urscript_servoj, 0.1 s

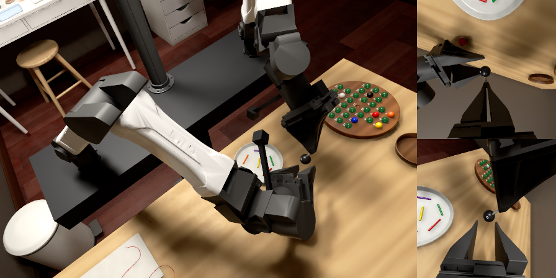R joints 26 49 85 14 42 93, 460 72 879, -1 83 -56, 79 35 51, 36. L joints 33 7 126 -3 113 44, 449 97 920, 81 -5 -59, -21 91 -36, 3. Camera 629 -208 1429, -55 26 -79, 60 78 -17
servoj([0.4592, 0.8514, 1.4792, 0.2419, 0.7335, 1.6184]) # right
rq_move(133) # right
servoj([0.5695, 0.1149, 2.2040, -0.0528, 1.9783, 0.7764]) # left
rq_move(245) # left

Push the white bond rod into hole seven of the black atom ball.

servoj([0.4845, 0.8127, 1.5088, 0.2136, 0.7456, 1.6476]) # right
rq_move(255) # left
